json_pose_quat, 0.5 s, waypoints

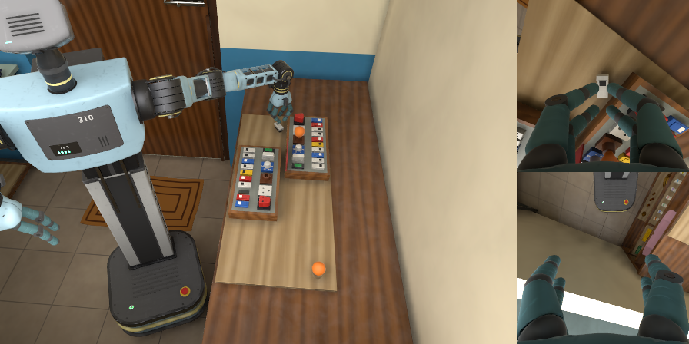R 379 -130 428, 0 0 -100, 0 100 0, 112, tips 19 -66 131, 19 66 131, -19 66 131, -19 -66 131. L -197 677 83, 1 -1 -100, -18 98 -1, 9, tips 19 13 131, 19 -13 131, -19 -13 131, -19 13 131. Base. Camera 926 226 1132, -62 20 -76, 30 95 0
{"right": {"position": [0.379, -0.130, 0.428], "rotation": [0.001, 0.000, -1.000, 0.000], "gripper": 0.112, "thumb": [0.019, -0.066, 0.131], "index": [0.019, 0.066, 0.131], "middle": [-0.019, 0.066, 0.131], "ring": [-0.019, -0.066, 0.131]}, "left": {"position": [-0.197, 0.677, 0.083], "rotation": [0.003, -0.089, 0.996, -0.004], "gripper": 0.009, "thumb": [0.019, 0.013, 0.131], "index": [0.019, -0.013, 0.131], "middle": [-0.019, -0.013, 0.131], "ring": [-0.019, 0.013, 0.131]}, "base": [0.000, 0.000, 0.000]}

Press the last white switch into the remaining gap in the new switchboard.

{"right": {"position": [0.379, -0.129, 0.428]}, "left": {"position": [-0.198, 0.677, 0.061], "rotation": [0.000, -0.088, 0.996, -0.001], "gripper": 0.010, "middle": [-0.019, -0.013, 0.132]}}
